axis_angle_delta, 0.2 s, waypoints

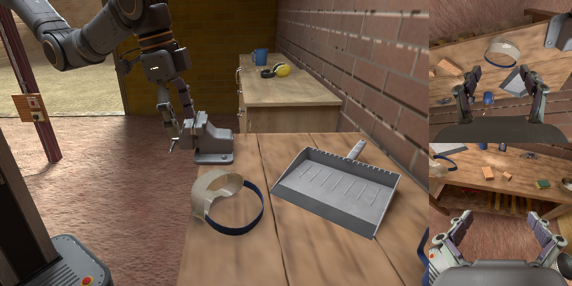R 616 -235 239, 69 48 -54, 63 -77 12, 106. L 643 263 233, 17 11 -98, -42 91 3, 80. Camera 1002 -80 435, -56 69 -46, 79 61 -4

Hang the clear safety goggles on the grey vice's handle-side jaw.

right position: 0.0 0.0 0.0; rotation: -0.29 -0.91 -0.29 0.1
left position: 0.2 2.0 -3.0; rotation: 0.16 -0.44 0.88 11.9
